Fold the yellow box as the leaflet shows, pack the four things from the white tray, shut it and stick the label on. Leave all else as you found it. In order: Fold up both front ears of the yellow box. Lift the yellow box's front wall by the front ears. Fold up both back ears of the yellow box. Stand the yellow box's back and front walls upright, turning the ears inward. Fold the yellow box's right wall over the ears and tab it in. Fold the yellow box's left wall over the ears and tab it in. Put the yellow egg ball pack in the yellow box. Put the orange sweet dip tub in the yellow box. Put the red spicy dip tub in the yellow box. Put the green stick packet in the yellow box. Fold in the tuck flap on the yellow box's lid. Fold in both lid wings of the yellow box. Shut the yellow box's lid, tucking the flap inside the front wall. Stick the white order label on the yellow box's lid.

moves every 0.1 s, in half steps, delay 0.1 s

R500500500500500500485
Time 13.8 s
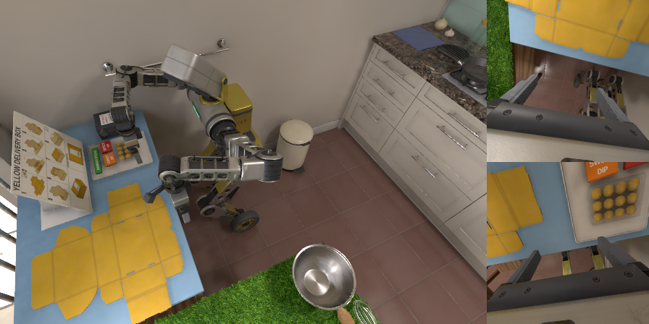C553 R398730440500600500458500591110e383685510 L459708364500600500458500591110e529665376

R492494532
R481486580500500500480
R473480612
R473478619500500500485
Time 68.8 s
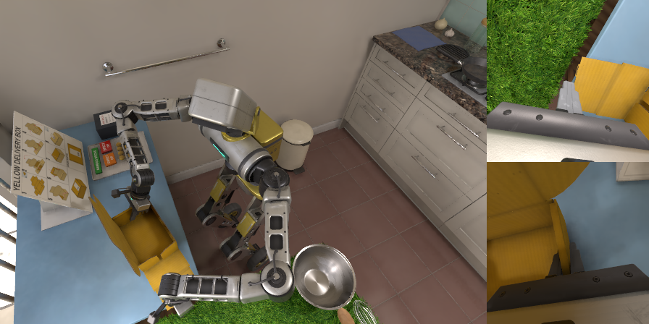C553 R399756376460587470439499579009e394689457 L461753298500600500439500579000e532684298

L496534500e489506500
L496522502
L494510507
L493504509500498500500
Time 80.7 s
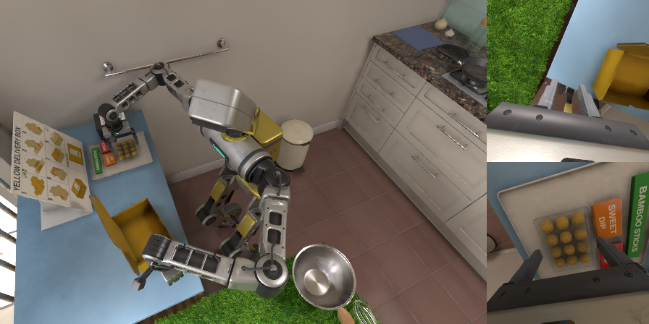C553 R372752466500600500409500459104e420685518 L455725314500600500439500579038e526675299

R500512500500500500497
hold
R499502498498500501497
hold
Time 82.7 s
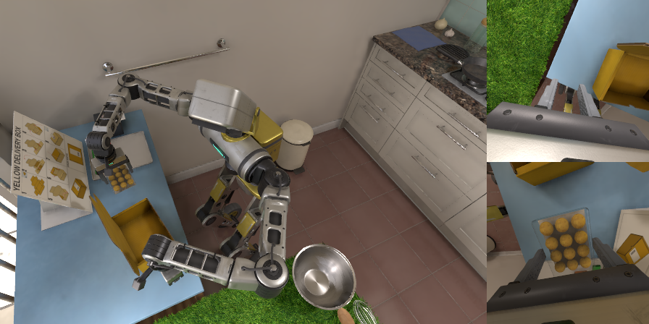C553 R387732407500600500418500443090e396674478 L455725314500600500439500579038e526675299

R570500391498492501497e496490397
R574502396498496501497e506490393
R575500397500498500497
R575502397500500500497
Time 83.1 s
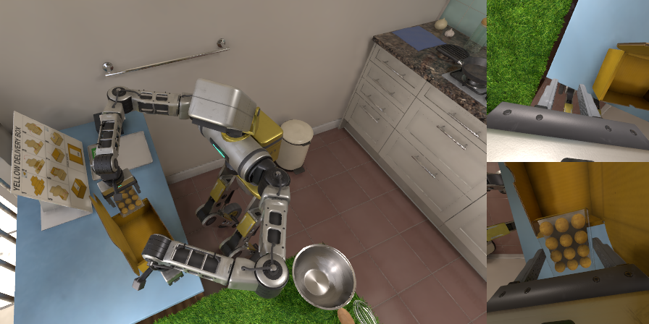C553 R400732385500600500421500439090e395671454 L455725314500600500439500579038e526675299

R574504400498500501497
R558506418497500499497
R540508441499500498497e526502440
R519504470498500501497
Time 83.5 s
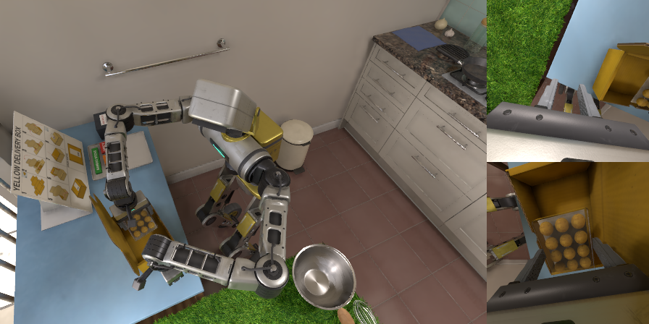C553 R417733361500600500421500439090e401673431 L455725314500600500439500579038e526675299

R505500491498500501497
R498498501500500500497
R498500501500500500497
R500504500500500500497
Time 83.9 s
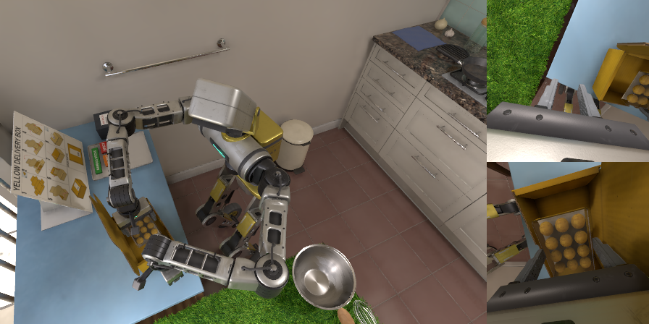C553 R419734357500600500421500439090e403672427 L455725314500600500439500579038e526675299

R498534501500500500497
R496566502500500500497
R496580502500502500497
R498576501500502500497
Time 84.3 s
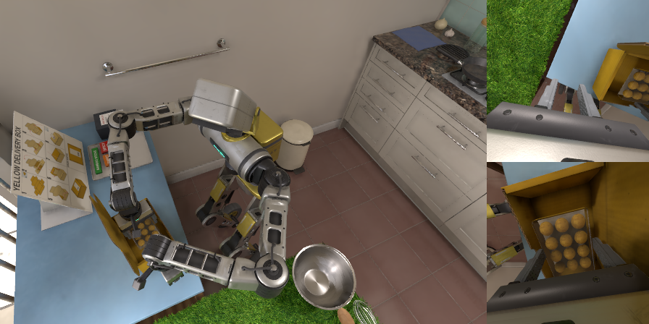C553 R419741357500600500421500439090e403676427 L455725314500600500439500579038e526675299

R498558501e501522497
R500536500500500500512e501514497
R500514500e500508500
hold
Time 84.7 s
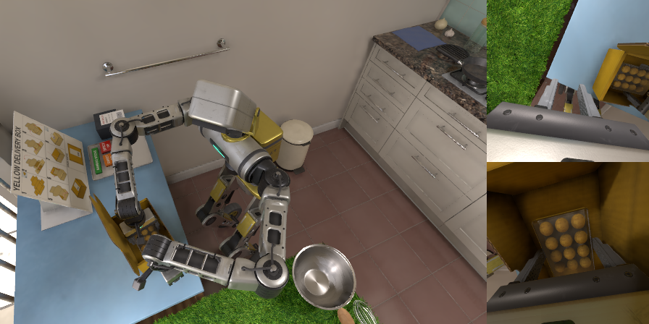C553 R419754357500600500420500440101e403683426 L455725314500600500439500579038e526675299

hold
hold
hold
R500444500
R497392503
